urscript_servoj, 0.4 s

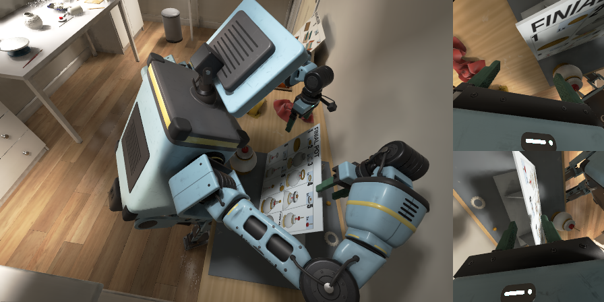R joints 157 70 -102 104 -53 113 -13, 392 -373 290, -28 20 -94, -76 55 34, 50. L joints 138 0 -88 72 105 -97 2, 511 -59 237, -1 1 -100, -95 -32 0, 110. Torso joints 327. Base. Camera -15 -498 853, 26 53 -81, 93 -37 5
servoj([2.7425, 1.2276, -1.7760, 1.8078, -0.9223, 1.9782, -0.2196]) # right
rq_move(140) # right
servoj([2.4149, -0.0027, -1.5376, 1.2542, 1.8316, -1.6993, 0.0355]) # left
rq_move(0) # left
set_torso([0.327])
set_base([0.000, 0.000, 0.0000])

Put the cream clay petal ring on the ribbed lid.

servoj([2.7488, 1.2328, -1.6369, 1.9070, -1.1463, 1.9883, -0.1861]) # right
servoj([2.4133, -0.0034, -1.5385, 1.2531, 1.8310, -1.6985, 0.0348]) # left
